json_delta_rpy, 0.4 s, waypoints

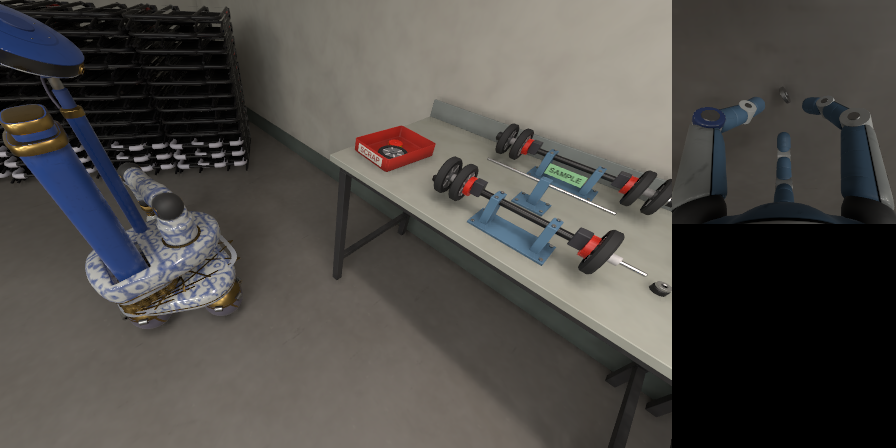R 34 517 88, 0 -1 -100, -87 50 0, 50, tips 0 -33 147, 28 16 146, -29 16 147. Base. Camera -80 -1094 1357, 53 51 -68, 73 -69 5

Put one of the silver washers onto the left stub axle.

{"arm": {"position": {"x": 19.9, "y": 12.5, "z": -57.0}, "rotation": {"roll": 0.2, "pitch": 0.0, "yaw": 0.0}, "grip": 0.36, "thumb": {"thumb_x": 0.0, "thumb_y": 0.4, "thumb_z": 0.3}, "index": {"index_x": 0.4, "index_y": 0.1, "index_z": 0.1}, "middle": {"middle_x": -0.3, "middle_y": -0.1, "middle_z": 0.0}}, "base": {"forward": 0.0, "left": 0.2, "turn_left": 0.0}}
